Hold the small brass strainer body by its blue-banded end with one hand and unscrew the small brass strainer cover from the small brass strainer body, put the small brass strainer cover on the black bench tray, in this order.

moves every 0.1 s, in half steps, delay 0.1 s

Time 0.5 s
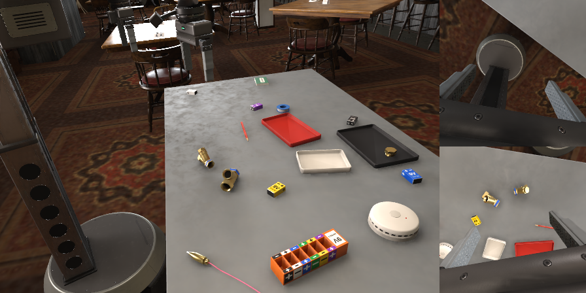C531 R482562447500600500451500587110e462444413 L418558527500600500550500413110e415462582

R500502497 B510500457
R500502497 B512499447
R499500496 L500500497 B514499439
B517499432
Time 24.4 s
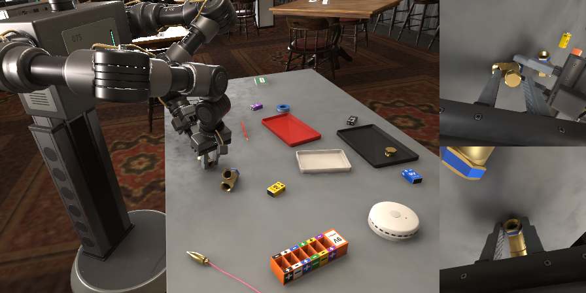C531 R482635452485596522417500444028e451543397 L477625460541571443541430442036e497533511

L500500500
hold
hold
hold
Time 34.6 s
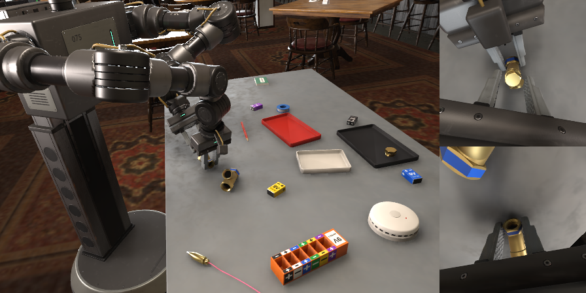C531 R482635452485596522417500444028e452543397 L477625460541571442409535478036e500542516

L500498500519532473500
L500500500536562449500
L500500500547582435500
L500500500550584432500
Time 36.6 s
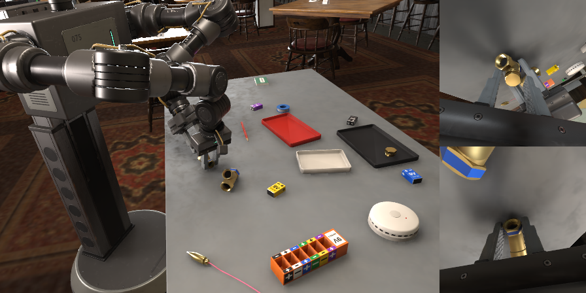C531 R482635452485596522417500444028e452543397 L476625460541570442578440482036e498536513

L500500500537562451500
L500500500524540470500
L500500500510518487500
hold
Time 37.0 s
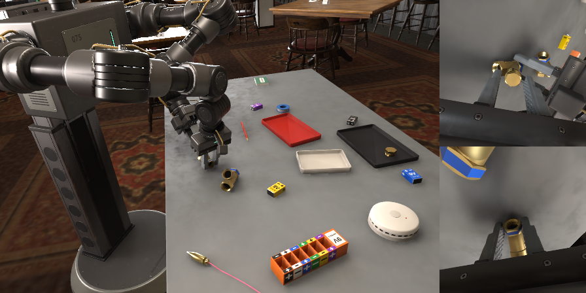C531 R482635452485596522417500444028e452543397 L477625460541571442542429443036e498535512

hold
L500498500500500500464
hold
hold
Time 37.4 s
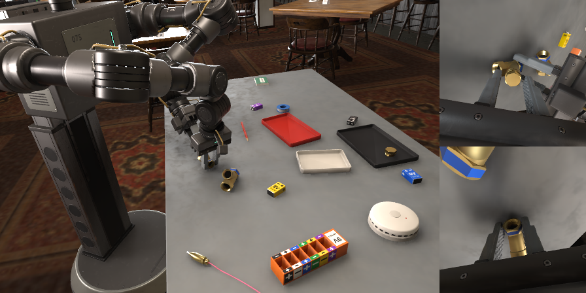C531 R482635452485596522417500444028e452543397 L477625460541571442542429443028e498535513

hold
L500500500497494505500
L500500500481468527500
L498500501463436552500
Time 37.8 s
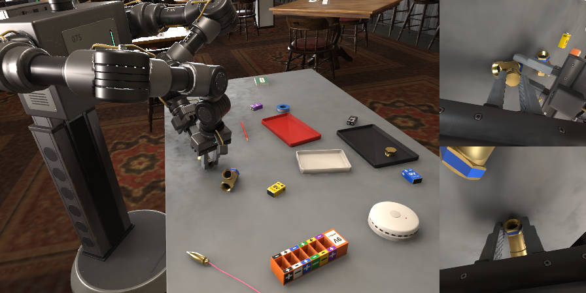C531 R482635452485596522417500444028e452543397 L477625460540571442545430445021e498535513

L498500501453416568500
L500500500450412571500e499504498
L500500500450412571500
L500500500448410572500
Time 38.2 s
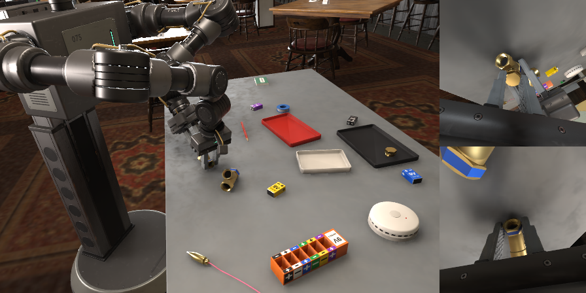C531 R482635452485596522417500444028e452543397 L477625460541571442587451502021e498536513

L500500500448410572500
L500500500448410572500e497504500
L500500500448412572500
L500500500448410572500
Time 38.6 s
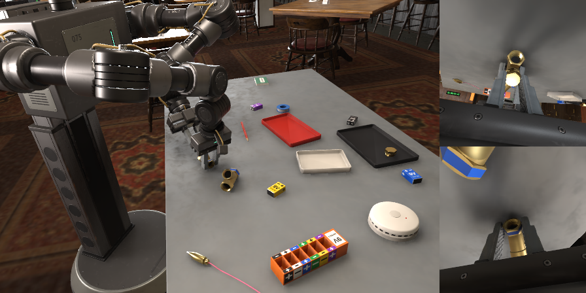C531 R482635452485596522417500444028e452543397 L476625460541571442573513567021e499538514

L500500500448410572500
L500500500450412571500e499502496
L500500500448410572500
L500500500448410572500
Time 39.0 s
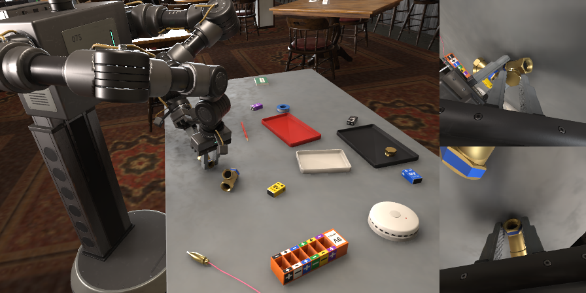C531 R482635452485596522417500444028e452543397 L476625460541571442518556581021e499539515

L500500500448410572500
L500500500448410572500
L500500500448410572500
L500500500449410574500e503500503
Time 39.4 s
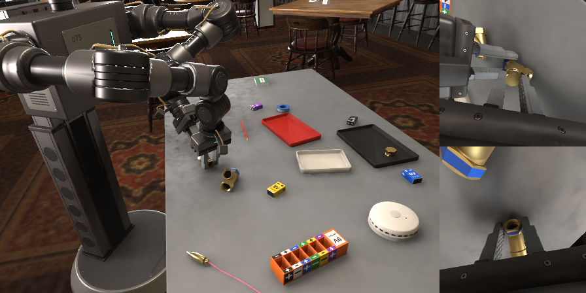C531 R482635452485596522417500444028e452543397 L476625460541571442445569547021e499541515

L500500500448412572500
L498500501451416567500
L500500500468444545500
L500500500487474522500
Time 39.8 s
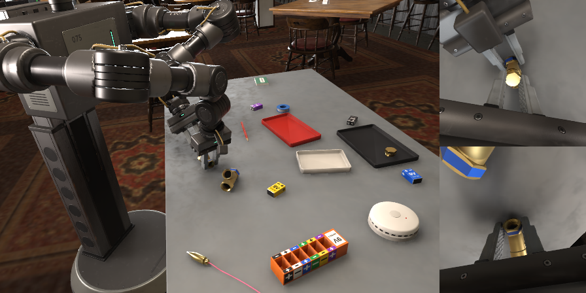C531 R482635452485596522418500443028e452543397 L476625460541571442409537481021e500542516

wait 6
L500502500
hold
hold
L500502500500500500515
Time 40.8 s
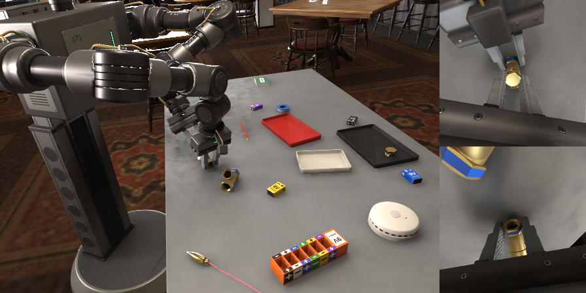C531 R482635452485596522417500444028e452543397 L476625460541571443409535478021e500542516

hold
hold
hold
hold
hold
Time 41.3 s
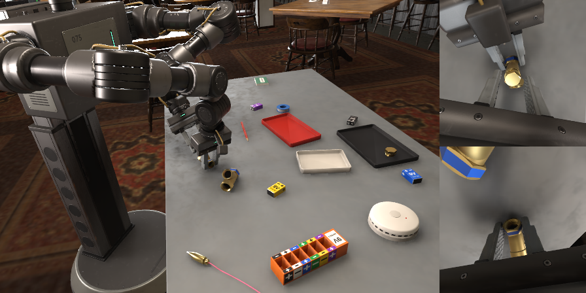C531 R482635452485596522417500444028e452543397 L476625460541571443409534478036e500542517

L500500500503504495500
L500498500518532475500
L500498500536562449500
L500500503547582435500
L498500501550586429500e498490494
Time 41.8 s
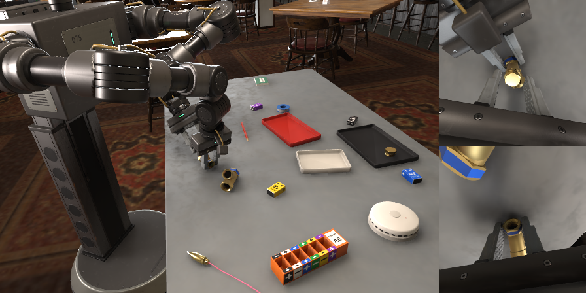C531 R482635452485596522417500444028e452543397 L476625460541571443413550500036e500542516

L500500500550588429500e499490498
L500500500550588429500
L498504501550588429500
L502496499550588429500
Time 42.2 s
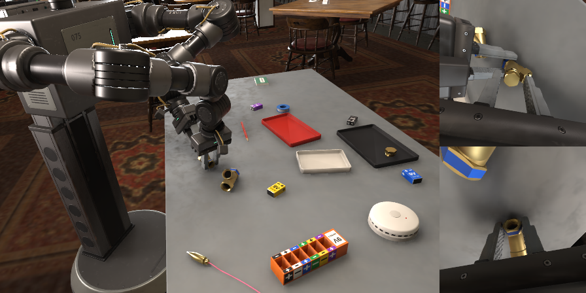C531 R482635452485596522417500444028e452543397 L476625461541571443461570559036e499541515

L500500500549586431500e500492497
L500500500549586431500
L500500500550588429500
L500498500550588429500
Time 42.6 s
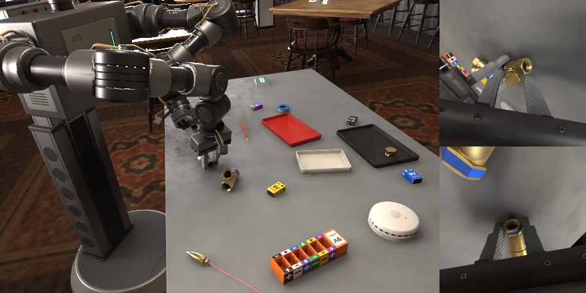C531 R482635452485596522417500444028e452543397 L476625461541571442542542581036e499539515

L500500500550588429500
L500500500550586429500e495490491
L500500500549586431500
L500498500549586431500e495484494
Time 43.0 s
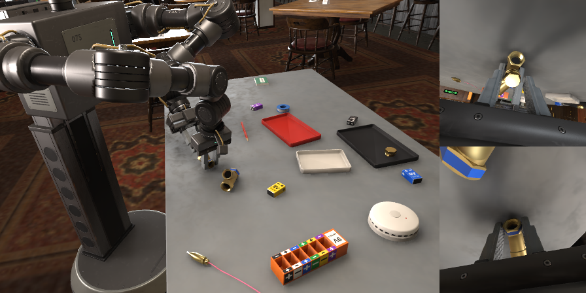C531 R482635452485596522417500444028e452543397 L476625461541571443585493552036e499538514

L498500501550586432500
L498500501550588429500
L500500500550588429500
L500500500549584433500
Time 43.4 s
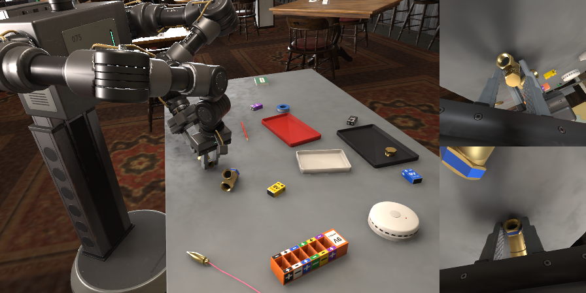C531 R482635452485596522417500444028e452543397 L476625460541571443583445490036e498535513

L500498500536562449500
L497498500523540468500
hold
L500500500503506495500
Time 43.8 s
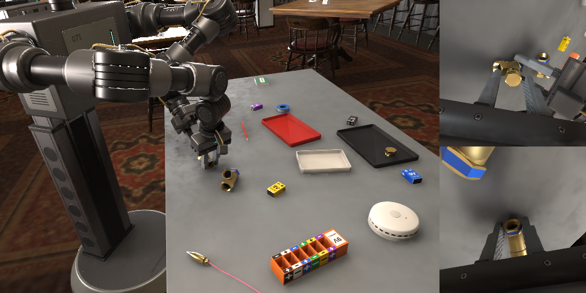C531 R482635452485596522417500444028e452543397 L476625461541571443545430445036e497535512

hold
L500500500500500500464
L500500500
hold
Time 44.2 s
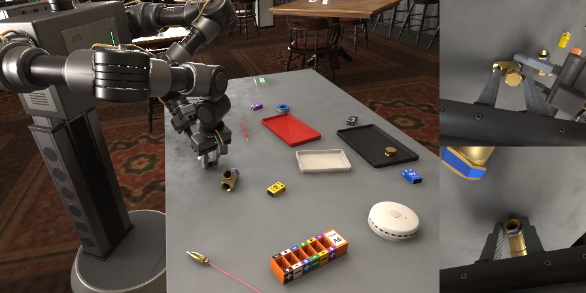C531 R482635452485596522417500444028e452543397 L476625460541571442542430443036e497535512

hold
hold
hold
L498502501497494505500
L498502501481468527500
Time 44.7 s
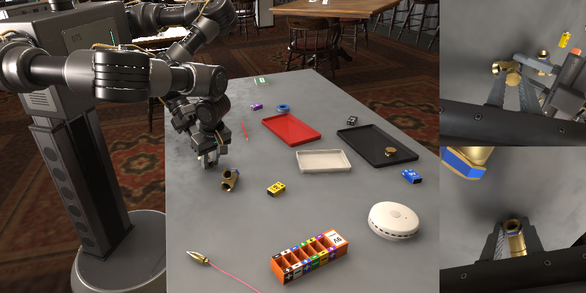C531 R482635452485596522417500444028e452543397 L476625460541571442542429443021e497535512

L498502501463436552500e501504502
L498500501453416568500
L498502501451412572500
L500502500449410574500e504510507
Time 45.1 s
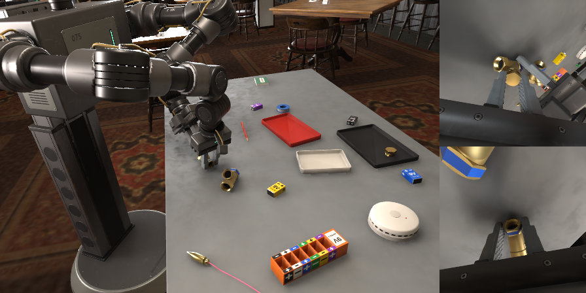C531 R482635452485596522417500444028e452543397 L476625460541571442574438476021e498535512

L501502502448410572500
L500502500447408573500
L498502501448410572500
L500502500449410574500e503504500
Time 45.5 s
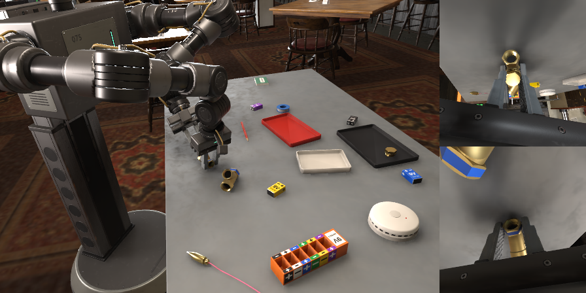C531 R482635452485596522417500444028e452543397 L476624460541571442589483542021e499537514

L498502501449410574500
L498502501448410575500
L498502501449410574500
L500500500449410574500
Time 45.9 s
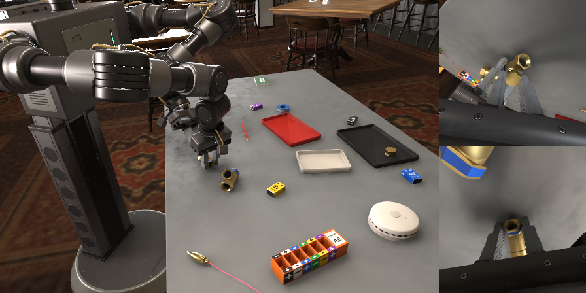C531 R482635452485596522417500444028e452543397 L476624461541571442545540580021e499538515

L500500500449410574500
L500500500450410571500e496504493
L498500501450412571500e496500493
L498500501448410572500
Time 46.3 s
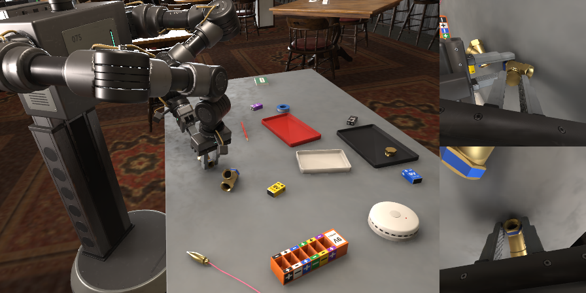C531 R482635452485596522417500444028e452543397 L476624461541571442462571560021e499540515

L498500501449410574500
L500500500449410574500
L500500500451416569500
L500500500468444545500e502498499
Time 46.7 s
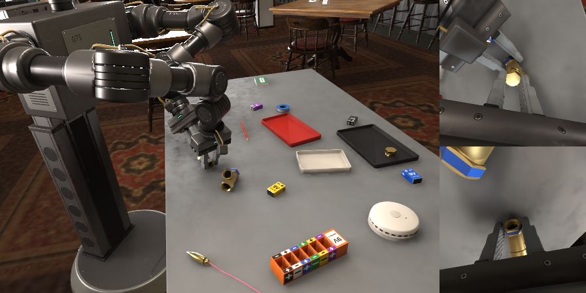C531 R482635452485596522417500444028e452543397 L476625461541571442416554507021e499541515

L500500500485474520500
hold
hold
hold
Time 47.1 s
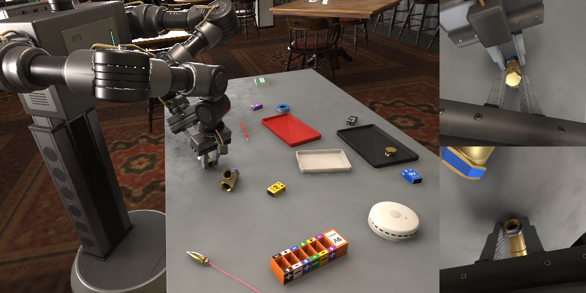C531 R482635452485596522417501444028e452543397 L476625461541571442409535478021e499541515

L500500500500500500515
hold
hold
hold
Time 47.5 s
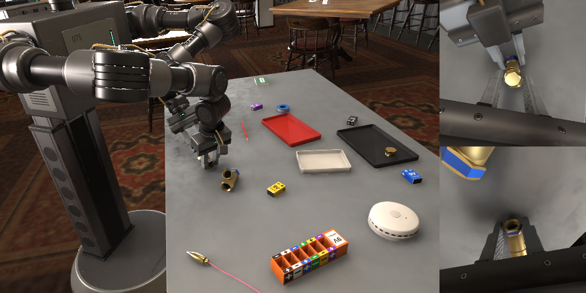C531 R482635452485596522417500444028e452543397 L476625461541571442409535478036e499541515

L500500500511518485500
L500500500528548461500
L500500500542574441500
L501500502549584431500
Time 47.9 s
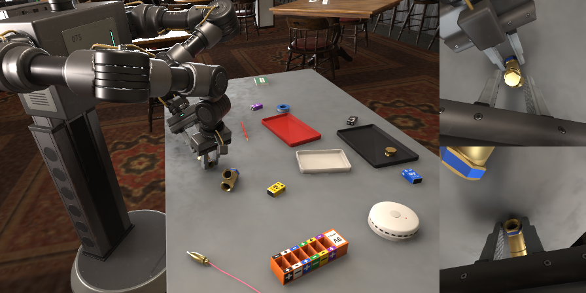C531 R482635452485596522417500444028e452543397 L476625461541571443411545493036e499541515

L500500500550588429500
L500498500550586429500
L500500500549586431500e498486494
L500500500550586429500
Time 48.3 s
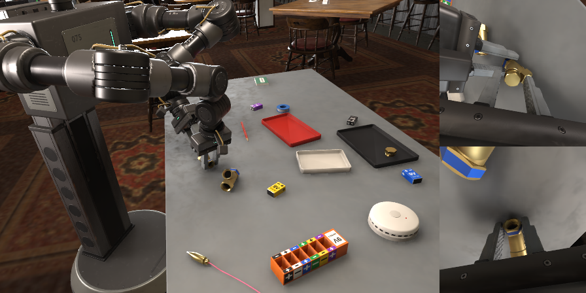C531 R482635452485596522417500444028e452543397 L476624461541571443462570560036e499539514

L500500500550586429500
L500498500550586429500
L500500500550586432500
L500500500550588429500
